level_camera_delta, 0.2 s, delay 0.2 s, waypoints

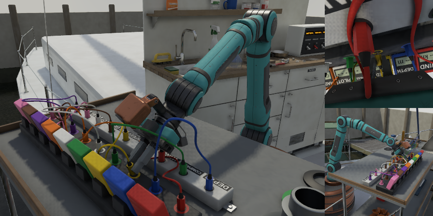R -70 375 558, -57 61 -55, 69 0 -72, 17. Camera 436, 0 37 93, 100 0 0

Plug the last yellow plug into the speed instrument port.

R504516504502500498483
